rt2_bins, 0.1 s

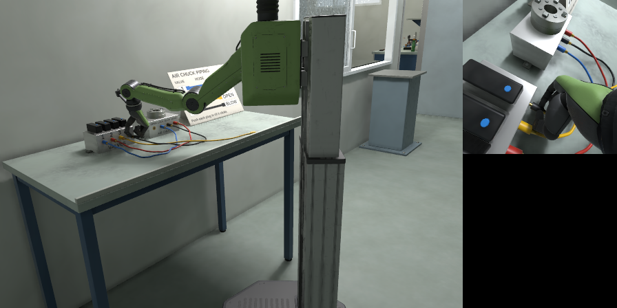R 642 -346 895, 41 27 -87, -54 -69 -48, 1, tips 18 34 106, 18 57 108, 6 43 64, -10 41 57. Base. Camera 57 1187 1343, 9 -94 -32, -100 -8 -4

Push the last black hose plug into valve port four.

0 129 127 128 128 128 128 255 128 128 128 128 128 128 128 128 128 128 128 128 128 128 128
